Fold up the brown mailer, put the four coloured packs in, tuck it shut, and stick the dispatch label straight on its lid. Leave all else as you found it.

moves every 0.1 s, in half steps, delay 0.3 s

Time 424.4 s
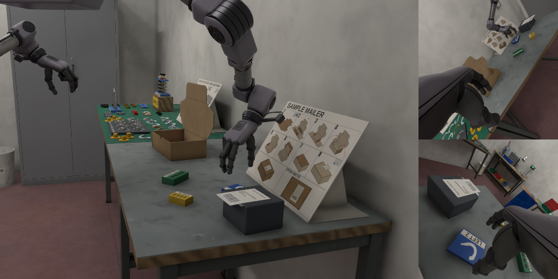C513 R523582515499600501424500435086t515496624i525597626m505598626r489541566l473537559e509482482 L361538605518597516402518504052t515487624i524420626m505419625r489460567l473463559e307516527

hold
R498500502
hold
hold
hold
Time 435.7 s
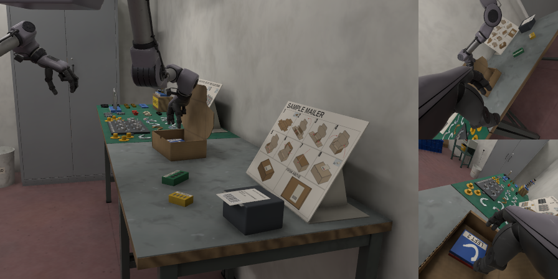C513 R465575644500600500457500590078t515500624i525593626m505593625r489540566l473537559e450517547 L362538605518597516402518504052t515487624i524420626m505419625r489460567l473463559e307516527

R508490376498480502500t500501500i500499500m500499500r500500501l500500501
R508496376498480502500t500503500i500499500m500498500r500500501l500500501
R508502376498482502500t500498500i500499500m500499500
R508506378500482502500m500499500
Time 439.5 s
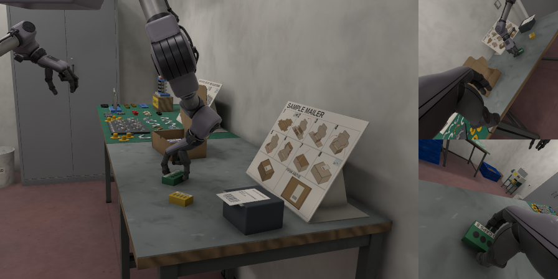C513 R473600544500600500413500550050t515514624i523580626m505580625r489540567l473537560e476504474 L362538605518597516402518504052t515487624i524420626m505419625r489460567l473463559e307516527

Rt501507499i500497499m500498499r500500499l500500499
Rt501514498i500495499m500495498r500500497l500500497
Rt501518497i499492499m500493498
Rm500493498r500500497l500500497
Rt501517497i499490499m500491498r500500497l500500498
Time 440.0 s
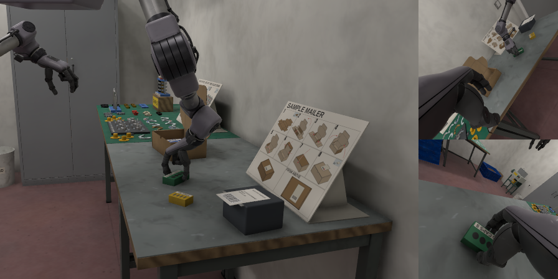C513 R473600544500600500413500550045t515516624i523576625m505576625r489540566l473537560e476504474 L362538605518597516402518504052t515487624i524420626m505419625r489460567l473463559e307516527

Rr500500497l500500498
Rr500500497l500500498
hold
R500486500r500501497l500501498
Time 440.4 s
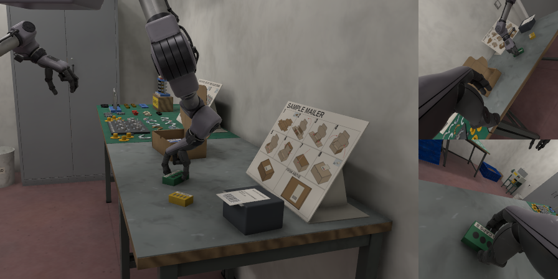C513 R474600544500600500413500550042t515518624i523576625m505575625r489540562l473537556e476504474 L362538605518597516402518504052t515487624i524420626m505419625r489460567l473463559e307516527

R500460500
R503432505500502500500
R502408512500506500500r500501498l500501498
R501400533500512500500
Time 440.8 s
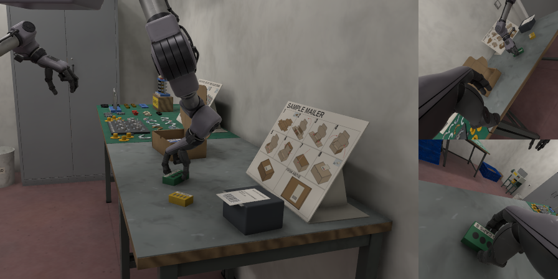C513 R473600545500600500413500550042t515518624i523575626m505575625r489540559l473538554e477503473 L362538605518597516402518504052t515487624i524420626m505419625r489460567l473463559e307516527

R499406557500516500500
R497418579500518502500
R501434595500518502500
R501452604502520500500
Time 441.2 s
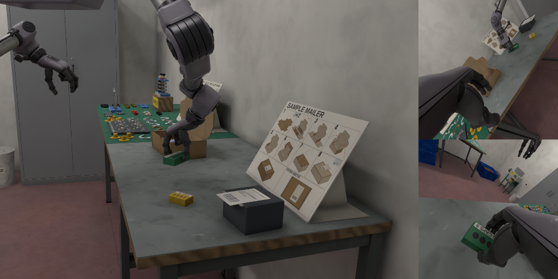C513 R474581548501600500416501554042t515518624i523575626m505575625r488542556l472539552e487492468 L362538605518597516402518504052t515487624i524420626m505419625r489460567l473463559e307516527

R501466609502520500500
R500476613500522500500
R501486618500522500500
R501494620500520498500
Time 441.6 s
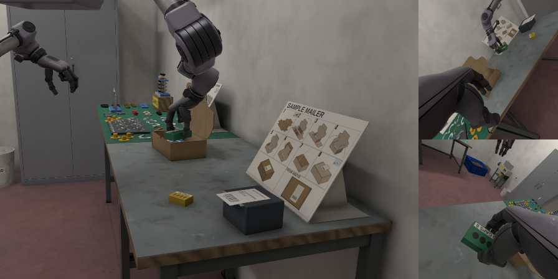C513 R474567567500600500424500565042t515518624i523575626m505575625r488542556l472539551e489497476 L362538605518597516402518504052t515487624i524420626m505419625r489460567l473463559e307516527

R501502618500520498500
R499510617500522498500
R500520611500522498500
R501534606500522498500
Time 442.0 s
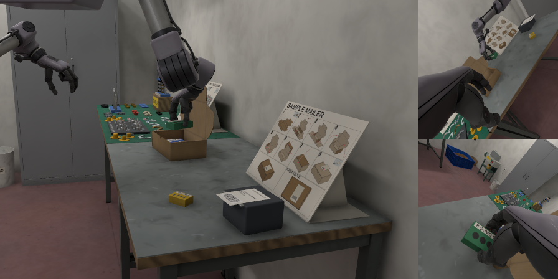C513 R474563592500600500435500576042t515518624i523575626m505575625r488542556l472539551e475514496 L362538605518597516402517504052t515487624i524420626m505419625r489460567l473463559e307516527

R502552600502526498500
R500550573502520498500
R499528532500510498500
hold
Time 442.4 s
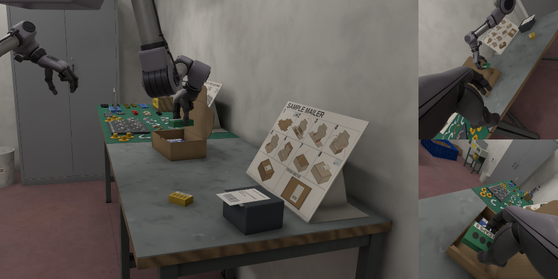C513 R474568617499600499449500586042t515518624i523575626m505575625r488542556l472539551e462520522 L362538605518597516402517504052t515487624i524420626m505419625r489460567l473463559e307516527

hold
hold
hold
R502530498
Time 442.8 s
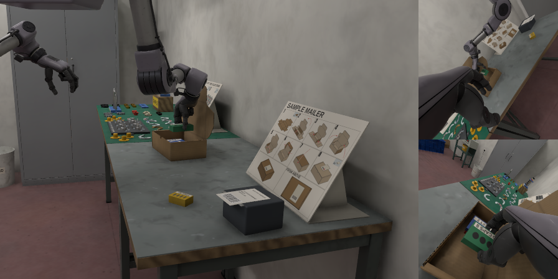C513 R473574627499600499457500590042t515518624i523575626m505575625r488542556l472539551e458520531 L362538605518597516402518504052t515487624i524420626m505419625r489460567l473463559e307516527

R500560498
R498572498
R498572498
R500564498
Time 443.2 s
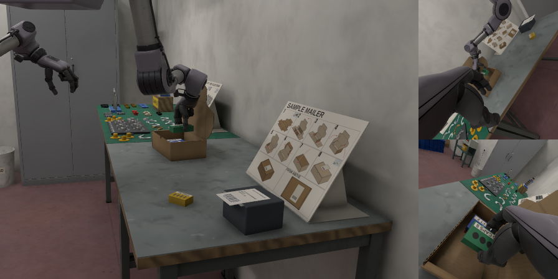C513 R474576626500600500457500590042t515518624i523575626m505575625r488542556l472539551e457520531 L362538605518597516402518504052t515487624i524420626m505419625r489460567l473463559e307516527

R500558498
R500546498
R500536500
R500518500
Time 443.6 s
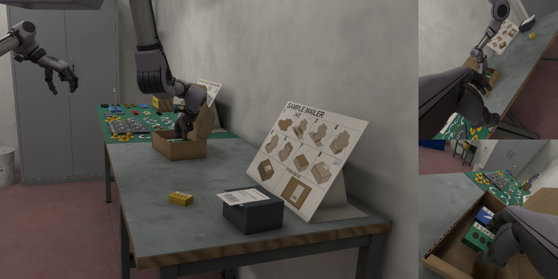C513 R473592626500600499457500590042t515518624i523575626m505575625r488542556l472539551e457520534 L362538605518597516402518504052t515487624i524420626m505419625r489460567l473463559e307516527

R498506500
hold
R500500500
Rt501513498i500493499m500494499r500501500l500501500
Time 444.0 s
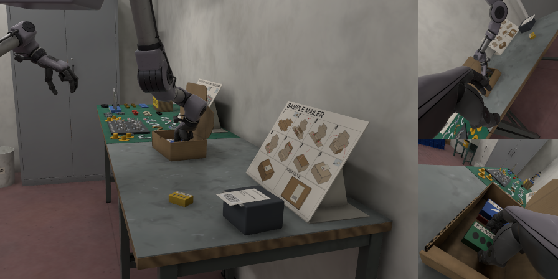C513 R473599626500600500457500590042t515518624i523575626m505575625r488542556l472539551e457519537 L362538605518597516402518504052t515487624i524420626m505419625r489460567l473463559e307516527

Rt500504500i500498500m500498500
Rt500499500i500501500m500501500r500499500l500499500
Rr500499500l500499500
Ri500501500
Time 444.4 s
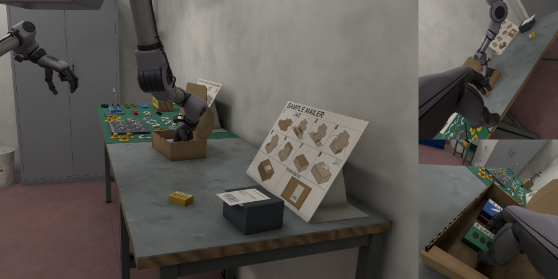C513 R473600626500600500457500590042t515518624i523575626m505575625r488542556l472539551e457519537 L362538605518597516402518504052t515487624i524420626m505419625r489460567l473463559e307516527

Rt501500500i500501500m500501500
Rt500498500i500503500m500503500
Rt500494500i501507500m500507500r500499503l500499502
Ri501505500r500499505l500499505
Rt500497500m500503500r500498506
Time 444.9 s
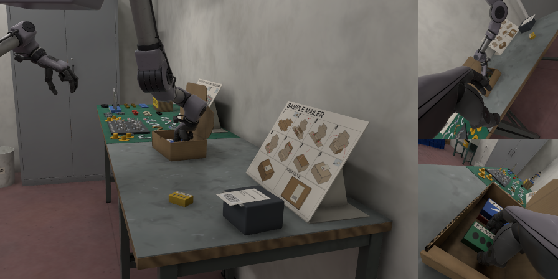C513 R473600626500600500457500590047t515515624i523577626m505577625r488542556l473539551e457519537 L362538605518597516402518504052t515487624i524420626m505419625r489460567l473463559e307516527

Rm500501500r500499506l500499505
Rr500500505
R500494500l500500503
R500468500
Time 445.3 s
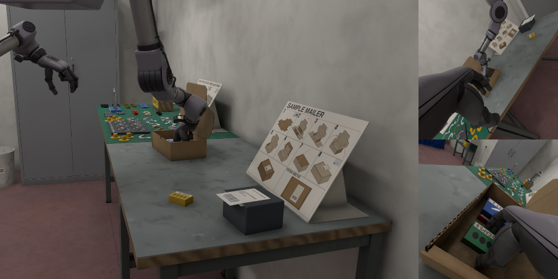C513 R473599626500600500457500590058t515510624i524583626m505583625r489540562l473538556e457519537 L362538605518597516402518504052t515487624i524420626m505419625r489460567l473463559e307516527

R500442500
R500430500
R500426500
R500424500
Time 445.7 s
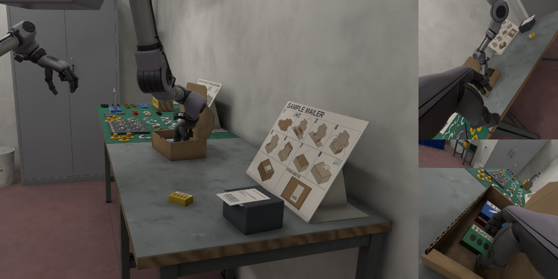C513 R473595626500600500457500590058t515510624i524583626m505583625r489540566l473538559e457519536 L362538605518597516402518504052t515487624i524420626m505419625r489460567l473463559e307516527

R500434500
R500460500
hold
hold
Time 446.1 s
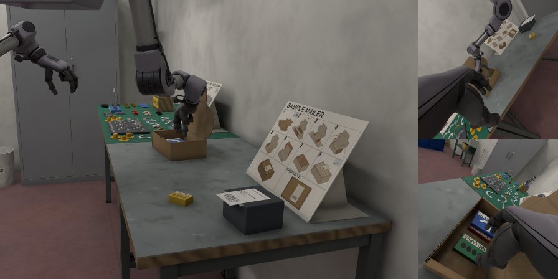C513 R473579625500600500457500590058t515510624i524583626m505583625r489540566l473538560e457520531 L362538605518597516402518504052t515487624i524420626m505419625r489460567l473463559e307516527

hold
R503474466500474500500i500501500
R505452430500448500500
R508456398500438500500
R507472384500438502500
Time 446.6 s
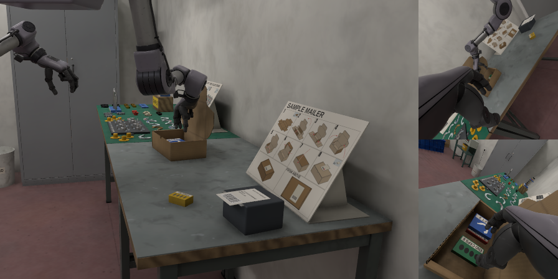C513 R473575625500600500457500590058t515510624i524583626m505583625r489540566l473538560e457520530 L362538605518597516402518504052t515487624i524420626m505419625r489460567l473463559e307516527

R504482373500440502500
R507488371498442502500
R506496373498446502500
R507498371498446502500
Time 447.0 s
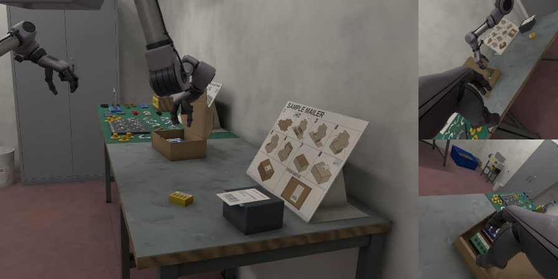C513 R475567606501600501425500566058t515510624i524584626m505583625r489540566l473538560e471518515 L362538605518597516402518504052t515487624i524420626m505419625r489460567l473463559e307516527

R507502371497448504500
R506504373497448504500
R507506369500448502500
R506510373500450502500
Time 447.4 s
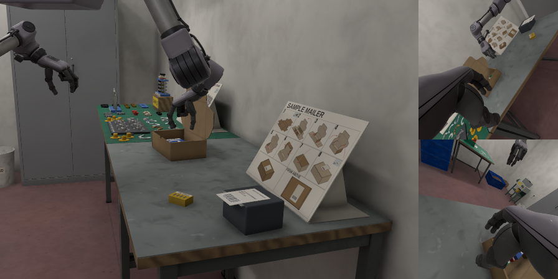C513 R476565579501600501405501530058t515510624i524584626m505583625r489540566l473538560e487508496 L362538605518597516402518504052t515487624i524420626m505419625r489460567l473463559e307516527

R507514371498448502500
R508516376498448500500
R506518375500448500500
R506522373498446500500
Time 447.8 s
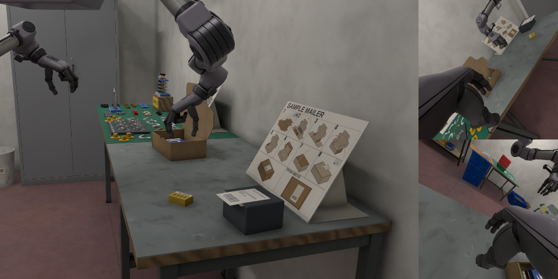C513 R478567551500600501400500492058t515510624i524584626m505583625r489540566l473538560e499492481 L362538605518597516402518504052t515487624i524420626m505419625r489460567l473463559e307516527

R508528378498444500500
R507536384498442500500
R507548396498440500500
R504556415498442500500
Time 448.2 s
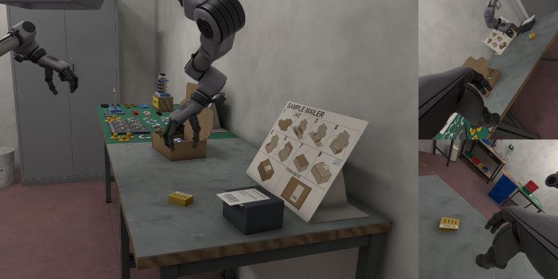C513 R480571524500600501411501454058t515510624i524584626m505583625r489540566l473538560e502480470 L362538605518597516402518504052t515487624i524420626m505419625r489460567l473463559e307516527

R500540451498462500500
hold
R502500500
hold
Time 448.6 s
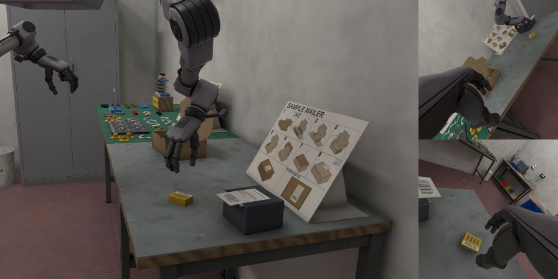C513 R482580502499600501439500421058t515510624i524584626m505583625r489540566l473538560e485486460 L362538605518597516402518504052t515487624i524420626m505419625r489460567l473463559e307516527

hold
hold
R497524495
R493546493
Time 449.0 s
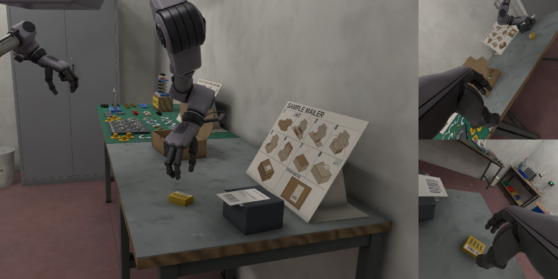C513 R481582500500600500444500417058t515510624i524584626m505583625r489540566l473538560e481488459 L362538605518597516402518504052t515487624i524420626m505419625r489460567l473463559e307516527

R489552492
R495548493
R497542495
R498536500
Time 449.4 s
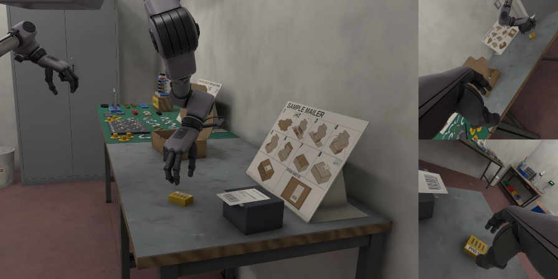C513 R481587499499600500444500417058t515510624i524584626m505583625r489540566l473538560e476492460 L362538605518597516402518504052t515487624i524420626m505419625r489460567l473463559e307516527

R500534500
R500532500
R498520500
R500506500
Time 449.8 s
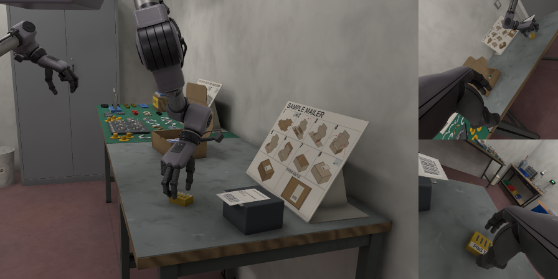C513 R480597498499600500444500417058t515510624i524584626m505583625r489540566l473538560e468499463 L361538605518597516402518504052t515487624i524420626m505419625r489460567l473463559e307516527

hold
hold
Rt500502500i500499500m500498500
Rt500505500i500496500m500495500
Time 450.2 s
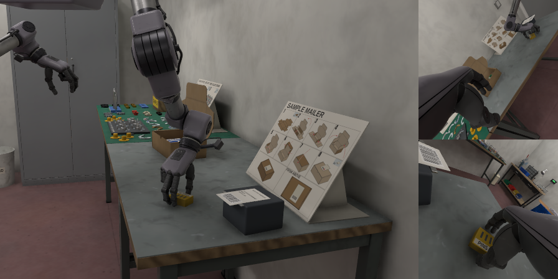C513 R480601498500600500444500417058t515510624i524584626m505583625r489540566l473538560e466501466 L362538605518597516402518504052t515487624i524420626m505419625r489460567l473463559e307516527

Rm500495500
Rt500505500i500496500m500495500
Rt500504500i500495500m500495500
Rt500504500i499495500m500495500
Rt500504500i499494500m500495500
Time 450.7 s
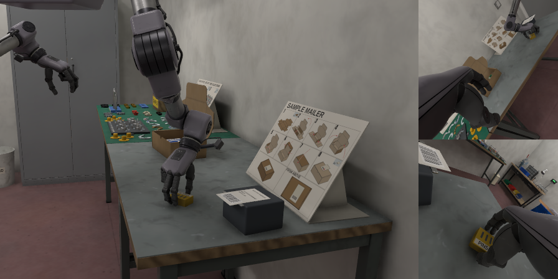C513 R480601498500600500444500417050t515514624i523580626m505579625r489540566l473538560e466501466 L362538605518597516402518504052t515487624i524420626m505419625r489460567l473463559e307516527

Rt500504500i499494500m500495500
Rt500504500i499493500m500495500
Rt500499500i499493500m500500499
Rt501505499i500497499m500498499
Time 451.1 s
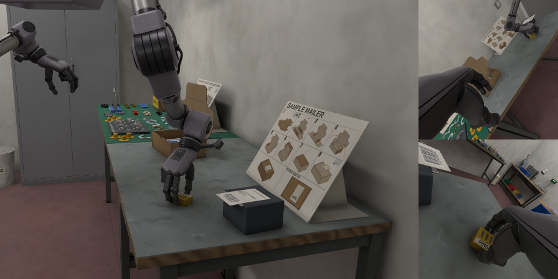C513 R480601498500600500444500417040t515518624i523575626m505573625r489540566l473538560e466501466 L362538605518597516402518504052t515487624i524420626m505419625r489460567l473463559e307516527

Rt501513497i500495498m500495498r500500498l500500498
Rt502520496i499493498m500492498r500500497
Ri499491498r500500497l500500497
Rm500491498r500500497
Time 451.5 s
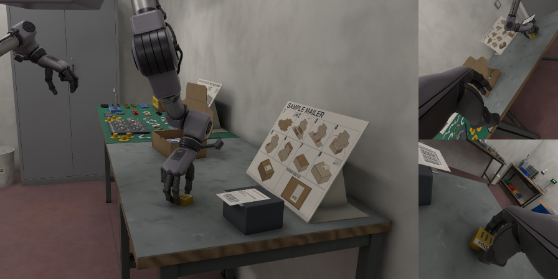C513 R480601498500600500444500417037t515518624i523570626m505571625r489540566l473538560e466501465 L362538605518597516402518504052t515487624i524420626m505419625r489460567l473463559e307516527

Ri499490498r500500497l500500498
Rr500500497l500500498
Rr500501497l500500498
hold
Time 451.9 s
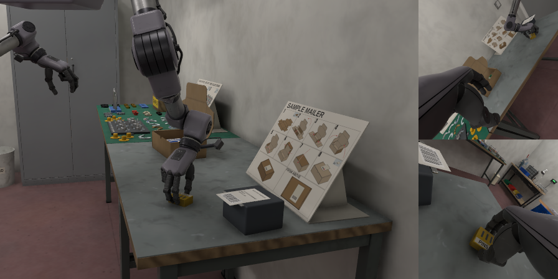C513 R480601498500600500444500417035t515520624i523570626m505570625r489540562l473538556e466501466 L362538605518597516402518504052t515487624i524420626m505419625r489460567l473463559e307516527

R500496500t501518496r500501498l500501498
R500472500
R502444502500502500500r500501498l500501498
R504418515500516500500
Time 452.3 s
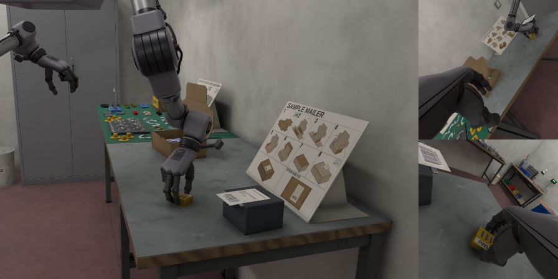C513 R480601498500600500444500417035t515520624i523570626m505570625r488541558l473538554e466501466 L362538605518597516402518504052t515487624i524420626m505419625r489460567l473463559e307516527

R500402535500532500500
R498402564500544500500r500501500l500501499
R494420586502548502500
R493434604501552504500
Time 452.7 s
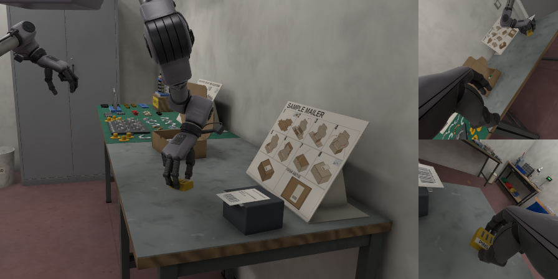C513 R480587500501600500437500422035t514520624i523570626m505570625r488542556l473539552e474494461 L361538605518597516402518504052t515487624i524420626m505419625r489460567l473463559e307516527

R494450611499552504500
R495462619500552502500
R494472623500552502500
R496480623502552500500
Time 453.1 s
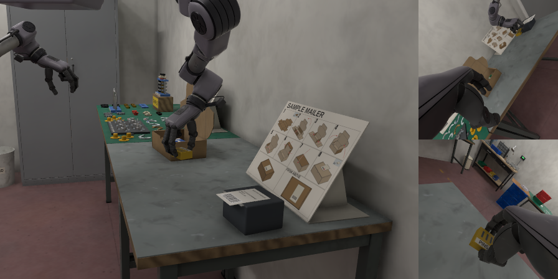C513 R479570519501600500414500449035t514520624i523570626m505570625r488543556l472540551e499479466 L362538605518597516402518504052t515487624i524420626m505419625r489460567l473463559e307516527

R496486623502550500500
R496488627502550500500
R494492625502550500500
R494496625502550500500
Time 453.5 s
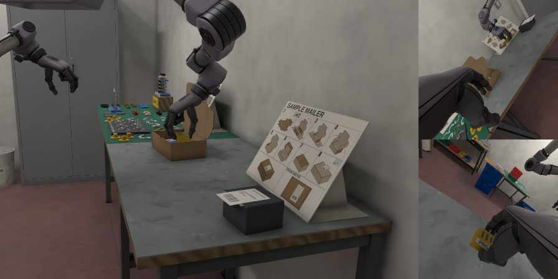C513 R477565545500600500401500485035t514520624i523570626m505570625r488543556l472540551e504484477 L362538605518597516402518504052t515487624i524420626m505419625r489460567l473463559e307516527

R494500623502548500500
R496504627502550500500
R495508621500550498500
R494512623500552498500
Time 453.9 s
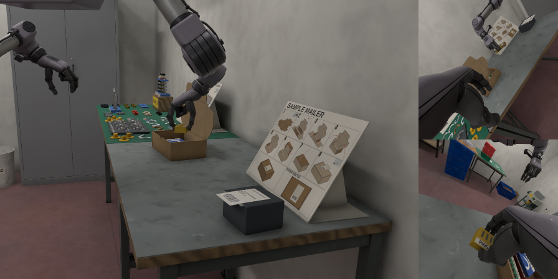C513 R476563572500600500402500522035t514520624i523570626m505570625r488543556l472540551e494501489 L362538605518597516402518504052t515487624i524420626m505419625r489460567l473463559e307516527

R494514623502552498500
R497520621502554498500
R495526619500558498500
R494536600500558498500
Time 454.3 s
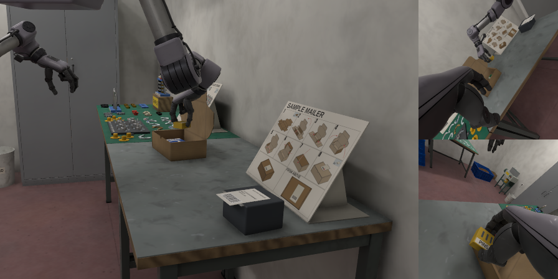C513 R475565598499600499417500556035t514520624i523570626m505570625r488543556l472540551e478515507 L361538605518597516402517504052t515487624i524420626m505419625r489460567l473463559e307516527

R495542580503556496500
R499528546503536496500
R499510516
hold
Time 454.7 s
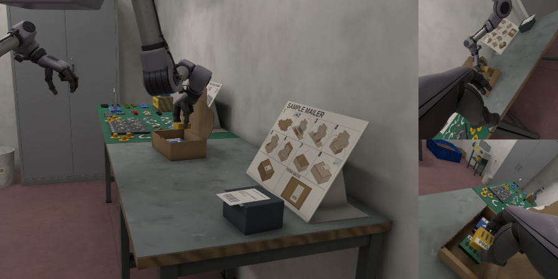C513 R473572622498600499448500585035t514520624i523570626m505570625r488543556l472540551e463520526 L362538605518597517402518504052t515487624i524420626m505419625r489460567l473463559e307516527

hold
hold
Rt503517497i499491498m500491497
R500518500
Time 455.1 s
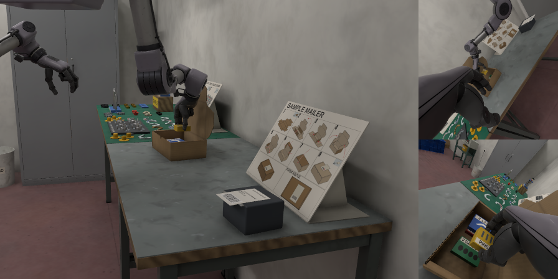C513 R473574626500600500457500590035t514520624i523570626m505570625r488543556l472540551e458520530 L362538605518597516402518504052t515487624i524420626m505419625r489460567l473463559e307516527

R500550500
R500568500
R502568500
R502560500
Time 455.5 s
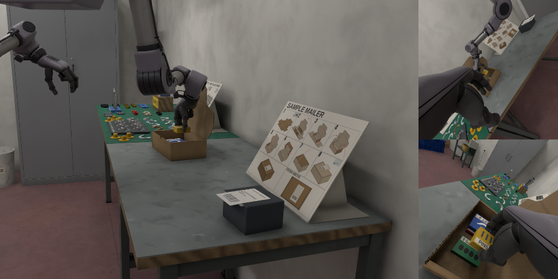C513 R473577626500600500457500590035t516520624i523570626m505570625r488543556l472540551e457520530 L362538605518597516402518504052t515487624i524420626m505419625r489460567l473463559e307516527

R500546500t501518496m500491497
R500530500
R500512498
hold
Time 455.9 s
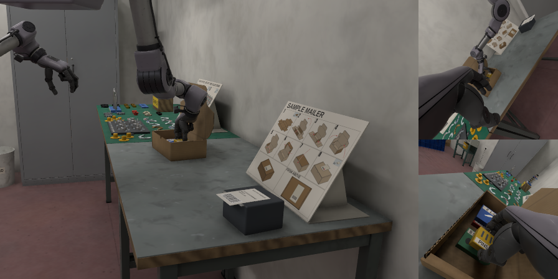C513 R473591626500600500457500590035t516520624i523570626m505570625r488543556l472540551e457520533 L362538605518597516402518504052t515487624i524420626m505419625r489460567l473463559e307516527

R500500500
R500500500500502500500
hold
R500500500
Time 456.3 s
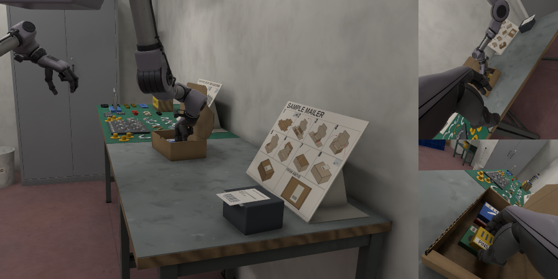C513 R473594626500600500457500590035t515520624i523570626m505570625r488543556l472540551e457520535 L362538605518597516402518504052t515487624i524420626m505419625r489460567l473463559e307516527

Rt500509498i500496499m500495498
Rt501500500i500499500m500499500
Rt500499500i500501500m500501500
Ri500501500m500501500
Rt499500500i500501500m500501500
Rt500499500i500501500m500501500
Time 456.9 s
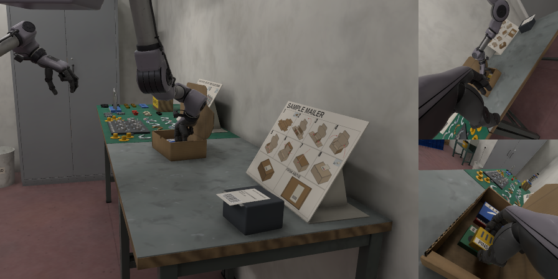C513 R473594626500600500458500591037t515518624i523571626m505570625r488543556l472540551e457520535 L362538605518597516402518504052t515487624i524420626m505419625r489460567l473463559e307516527

Rt500496500i500505500m500505500
Rt500494500i501508500m500507500r500498504l500499504
Rt500497500i501506500m500506500r500497506l501498505
Rt500501500r500497507l501498506
Rt500502500r500499505l500499504
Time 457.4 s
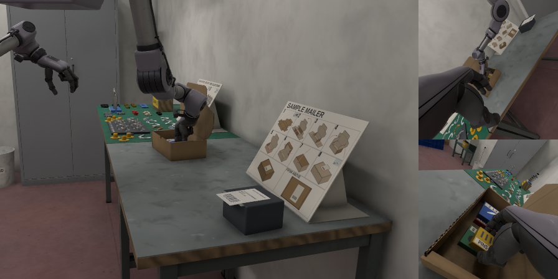C513 R473594626500600500458500591044t515515624i523575626m505574625r488543556l472540551e457520535 L362538605518597516402518504052t515487624i524420626m505419625r489460567l473463559e307516527

Rr500500504l500500503
hold
hold
R500480500
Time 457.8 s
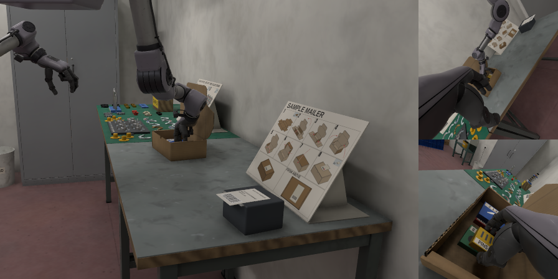C513 R473594626500600500458500591049t515515624i523579626m505579625r489540564l473537558e457520535 L362538605518597516402518504052t515487624i524420626m505419625r489460567l473463559e307516527

R500444500
R500420500
R500412500
R494414485497498508500
